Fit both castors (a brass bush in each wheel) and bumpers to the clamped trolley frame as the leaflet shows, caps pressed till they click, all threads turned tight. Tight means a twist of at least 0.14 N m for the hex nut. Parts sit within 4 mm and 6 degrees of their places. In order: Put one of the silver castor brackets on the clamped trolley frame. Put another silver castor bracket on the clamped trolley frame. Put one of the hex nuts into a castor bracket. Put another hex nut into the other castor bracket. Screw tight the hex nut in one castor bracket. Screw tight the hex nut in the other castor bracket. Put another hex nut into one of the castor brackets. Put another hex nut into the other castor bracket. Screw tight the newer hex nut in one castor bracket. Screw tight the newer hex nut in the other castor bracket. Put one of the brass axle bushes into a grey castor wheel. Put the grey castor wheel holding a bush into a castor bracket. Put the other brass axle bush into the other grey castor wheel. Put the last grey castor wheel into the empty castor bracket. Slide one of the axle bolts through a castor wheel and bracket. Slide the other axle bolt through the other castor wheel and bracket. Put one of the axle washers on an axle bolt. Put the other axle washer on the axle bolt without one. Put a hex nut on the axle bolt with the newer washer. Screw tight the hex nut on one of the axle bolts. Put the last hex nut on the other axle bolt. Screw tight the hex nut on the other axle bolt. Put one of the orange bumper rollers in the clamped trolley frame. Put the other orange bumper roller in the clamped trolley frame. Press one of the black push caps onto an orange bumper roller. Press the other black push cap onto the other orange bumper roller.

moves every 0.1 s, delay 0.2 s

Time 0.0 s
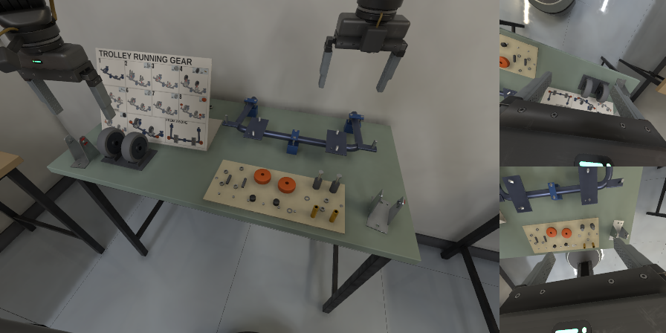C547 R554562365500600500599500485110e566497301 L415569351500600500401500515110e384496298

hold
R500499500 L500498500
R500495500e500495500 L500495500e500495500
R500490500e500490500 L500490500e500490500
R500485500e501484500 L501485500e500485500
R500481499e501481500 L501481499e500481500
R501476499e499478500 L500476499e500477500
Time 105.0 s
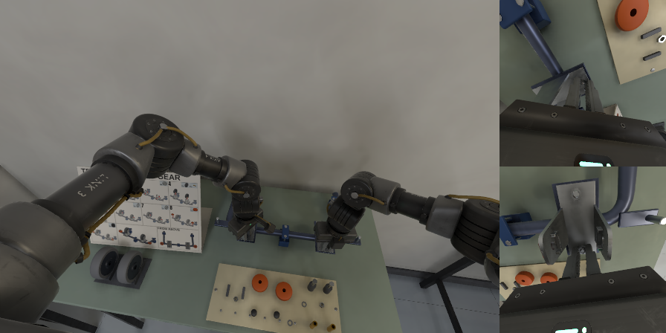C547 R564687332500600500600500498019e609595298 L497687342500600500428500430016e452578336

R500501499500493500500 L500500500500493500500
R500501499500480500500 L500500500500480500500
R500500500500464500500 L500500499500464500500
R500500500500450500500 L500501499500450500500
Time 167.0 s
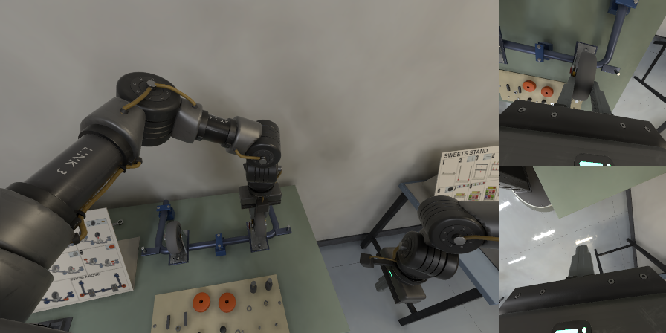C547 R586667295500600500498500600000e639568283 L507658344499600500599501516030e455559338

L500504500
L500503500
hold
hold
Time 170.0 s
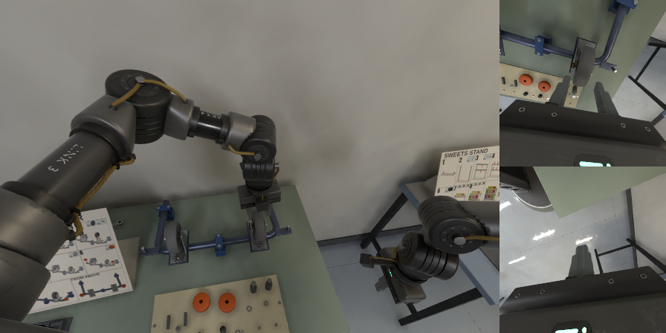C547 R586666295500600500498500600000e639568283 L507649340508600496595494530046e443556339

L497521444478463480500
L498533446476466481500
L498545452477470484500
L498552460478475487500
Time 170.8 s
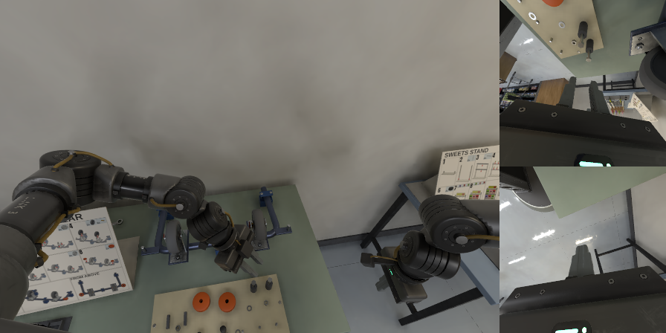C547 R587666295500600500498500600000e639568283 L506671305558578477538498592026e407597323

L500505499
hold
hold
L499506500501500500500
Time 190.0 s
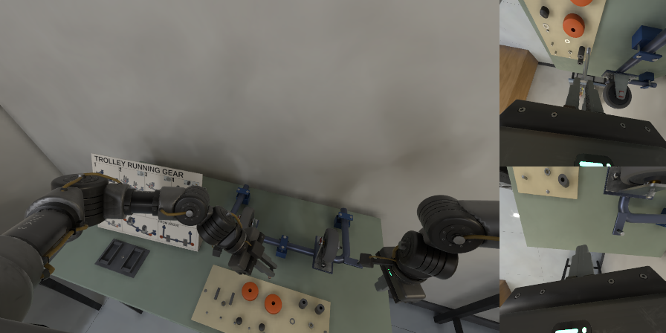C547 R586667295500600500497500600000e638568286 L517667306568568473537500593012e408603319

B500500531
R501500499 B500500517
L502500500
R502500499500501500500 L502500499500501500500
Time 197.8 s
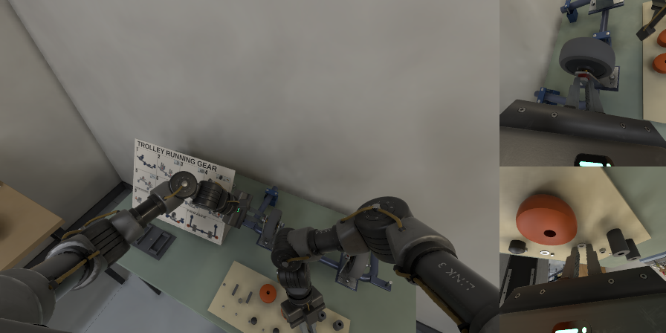C547 R544704274525582448590500544014e570605305 L512673350576564503461550423012e417625304

L497497501
L496497501
L497497501
L500497500
L501497499
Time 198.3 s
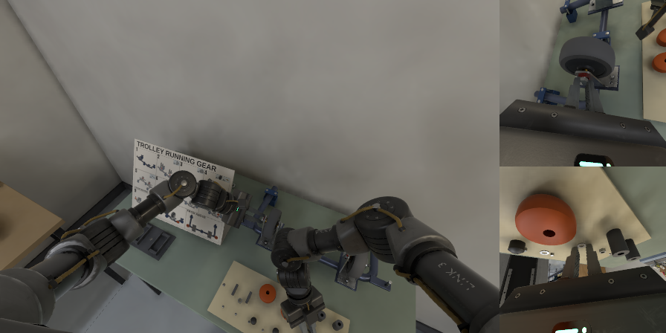C547 R544704274525582448590500544014e569605305 L510672351576565503460550423012e415625304

L502498498
L503498498
hold
L502499498
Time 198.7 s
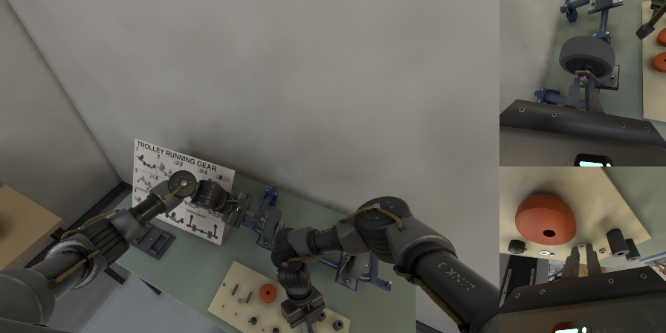C547 R544704274525582448590500544014e569605305 L511672351576564503461550423012e416625304

hold
L502500499
hold
L502501498
L503500498
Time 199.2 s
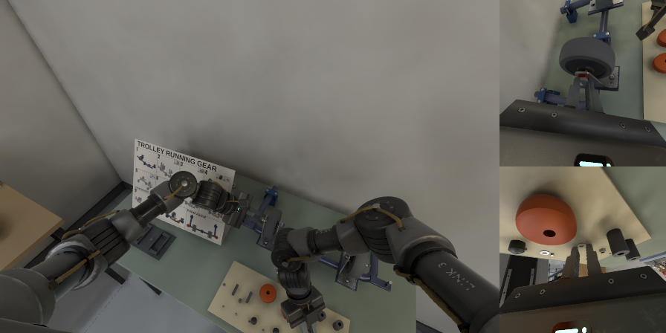C547 R544704274525582448590500544014e569605305 L511673351577564503461550423012e417625304

hold
L503499498
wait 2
L500500499
L497501501
L496501501
L497501501
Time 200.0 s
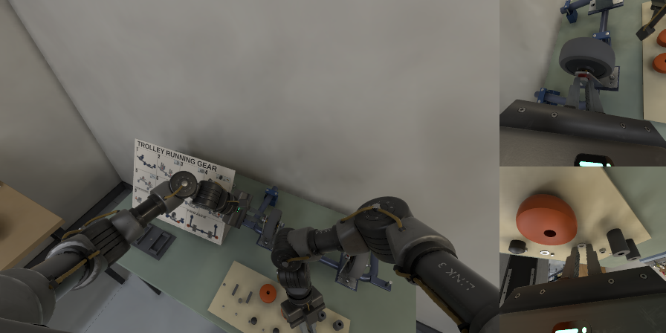C547 R544704274525582448590500544014e569605305 L511673351577564503461550423012e416625304

L500501499
L502501498
L503501498
L503500498
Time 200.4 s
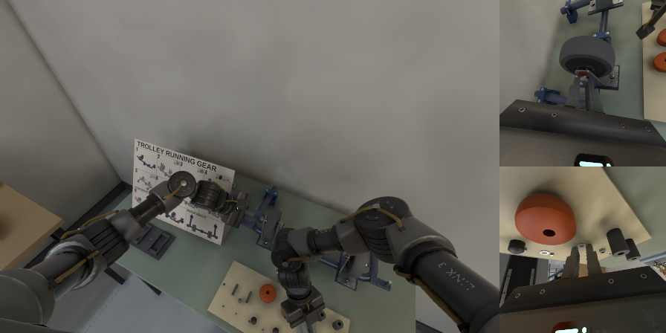C547 R544704274525582448590500544014e569605305 L511673351577564503461551423012e416625304

L502499498
L501498499
L501497499
hold
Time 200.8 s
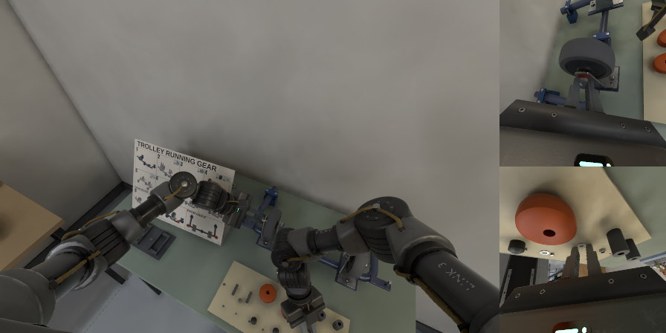C547 R544704274525582448590500544014e569605305 L511673350577564503461550423012e416625304

L501496499
L501495499
L502496499
L502497498
hold
L502498498
hold
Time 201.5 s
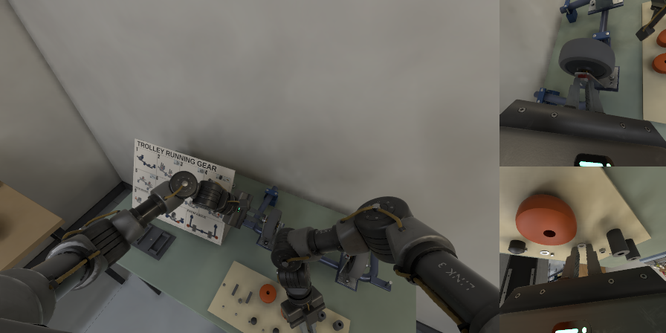C547 R544704274525582448590500544014e569605305 L512673350577564503461550423012e417625304

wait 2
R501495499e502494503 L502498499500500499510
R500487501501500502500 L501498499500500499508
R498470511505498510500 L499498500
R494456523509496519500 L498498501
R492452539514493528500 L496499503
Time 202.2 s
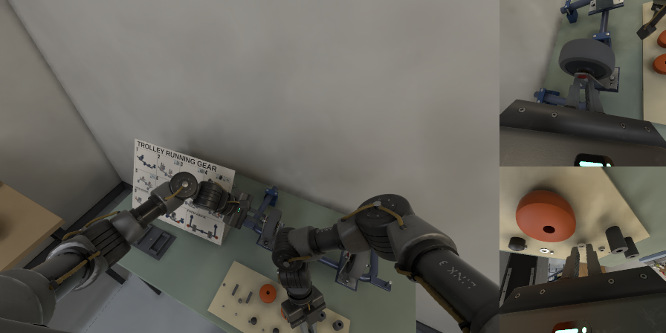C547 R544701274524583449590501544014e574601307 L512673350577564503461550423019e417625304

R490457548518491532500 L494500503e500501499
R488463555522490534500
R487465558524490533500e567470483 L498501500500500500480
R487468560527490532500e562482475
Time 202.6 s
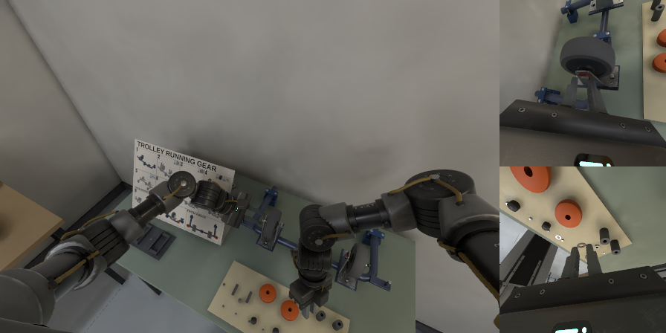C547 R540684290495595468580523555014e599584308 L510673351577564503461550423020e416626304

R488469561529490530500e556491470
R488471560531490528500e549503466 L502500499
R489473560533491527500e540512465 L503500499
R489479559535493525500e530520467 L504500498
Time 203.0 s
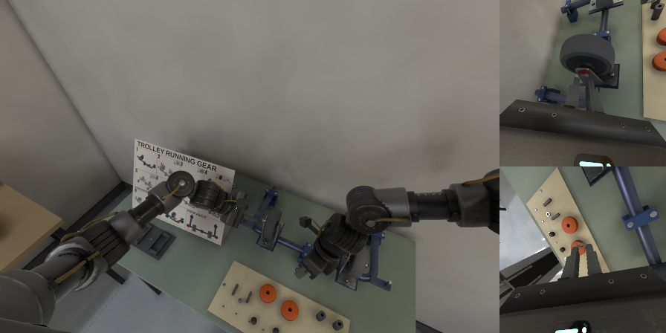C547 R535671313458591499560529575014e620579298 L510673351577564503461551423000e416626303

R492486556534495522500 L504500498
R495500543528497517500
R497512528519498511500
R499514513510500505500
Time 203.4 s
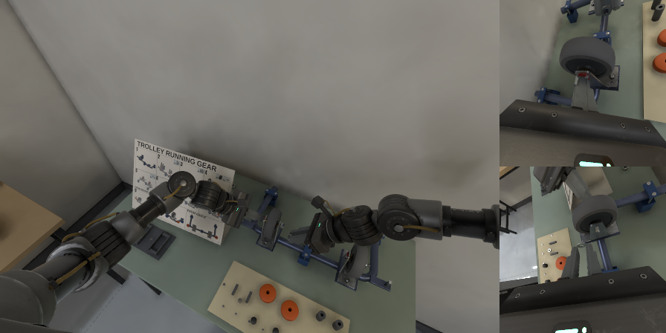C547 R531663335431567529545508589014e628588288 L511673351577564503461550423000e417626303

hold
hold
hold
hold
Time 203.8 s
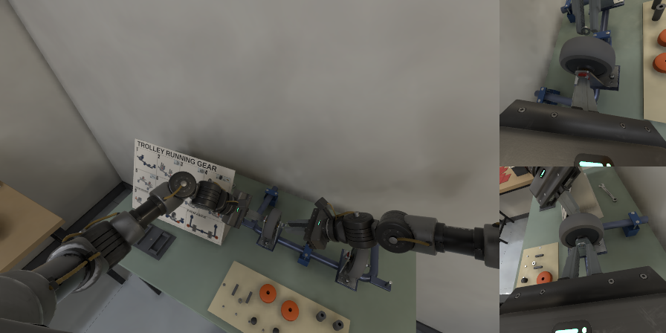C547 R531667340427558536545500590014e627593286 L511673351577564503461550423000e417626303

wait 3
R501500499
hold
hold
R501500500
hold
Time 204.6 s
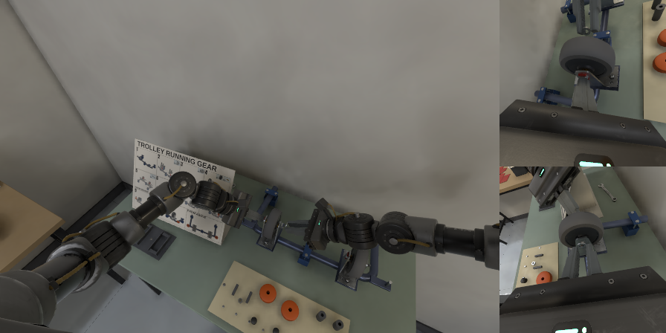C547 R531667340427558536545500589014e627593286 L511673351577564503461550423000e417626303

R500505500
R498512501500499501500
R497517502
R496515503
R495509502
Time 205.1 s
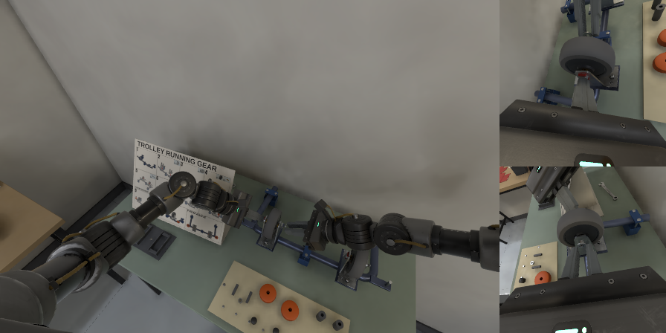C547 R531671340426558536544501590014e625596286 L511673351577564503461550423000e417626303

R496504501
R497501501
R497500502
R497499501
